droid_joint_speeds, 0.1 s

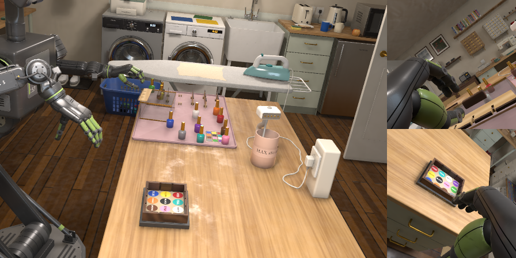R joints 144 86 -123 131 83 -73 39, 385 -312 1058, 1 0 -100, 99 15 1, 96, tips 15 -12 123, 21 106 124, 4 106 125, -13 107 122, -28 104 102. L joints 121 145 -131 132 23 -2 35, 342 460 982, 80 7 -60, -60 -6 -80, 25, tips 15 -27 125, 24 -66 125, 6 -67 126, -9 -40 66, -22 -39 60. Torso joints 398. Base. Camera 849 -1356 1626, -11 90 -41, 98 17 11

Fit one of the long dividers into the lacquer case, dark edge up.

[0.00, 0.00, 0.00, 0.00, 0.00, 0.00, 0.00, 0.00, 0.000, 0.000, 0.000, 0.000, 0.000, 0.000, 0.000, 0.000, 0.000, 0.000, 0.000, 0.000, 0.000, 0.000, 0.000, 0.05, 0.02, -0.10, -0.07, -0.04, 0.07, -0.04, 0.74, 0.000, 0.000, 0.000, 0.000, 0.000, 0.000, 0.000, 0.000, 0.000, 0.000, 0.000, 0.000, 0.000, 0.000, 0.000, 0.000, 0.000, 0.000, 0.00]
